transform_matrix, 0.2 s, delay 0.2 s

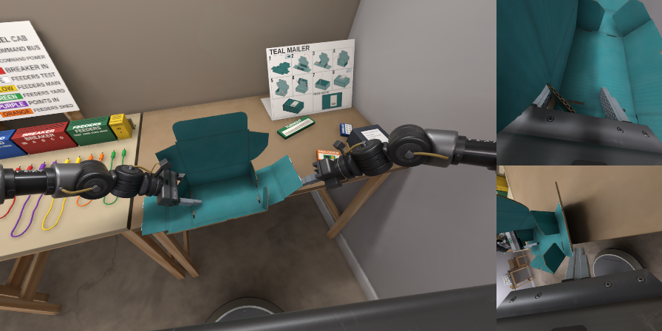R 481 -226 71, 22 64 -73, 11 -76 -64, 0. L 520 127 20, 14 -79 -60, -99 -14 -5, 78. Base. Camera 124 -9 611, 63 -7 -77, -11 -99 0
right matrix: 0.970 0.109 0.218 0.481 -0.059 -0.762 0.644 -0.226 0.237 -0.638 -0.733 0.071; gripper: 0.000
left matrix: 0.046 -0.989 0.143 0.520 -0.602 -0.142 -0.786 0.127 0.797 -0.050 -0.601 0.020; gripper: 0.078
base: 0.000 0.000 0.000

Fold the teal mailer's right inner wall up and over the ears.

right matrix: 0.965 0.115 0.236 0.483 -0.069 -0.758 0.648 -0.177 0.254 -0.642 -0.724 0.112
left matrix: 0.034 -0.988 0.154 0.519 -0.619 -0.142 -0.773 0.129 0.785 -0.069 -0.616 0.010
